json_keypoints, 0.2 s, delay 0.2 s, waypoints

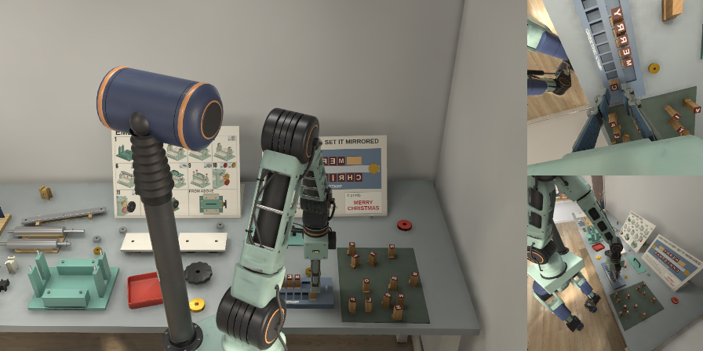R 324 226 877, 0 0 -100, 53 85 0, 26. Base. Camera -286 -713 2015, 37 73 -58, 88 -47 -4
{"arm": {"points": [323.2, 225.5, 997.0, 311.3, 206.1, 876.9, 335.8, 245.2, 877.0]}, "base": [0.0, 0.0, 0.000]}

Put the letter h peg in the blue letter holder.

{"arm": {"points": [370.0, 175.5, 1022.8, 351.5, 162.6, 902.8, 388.3, 189.5, 902.9]}, "base": [-0.5, 0.4, 0.000]}
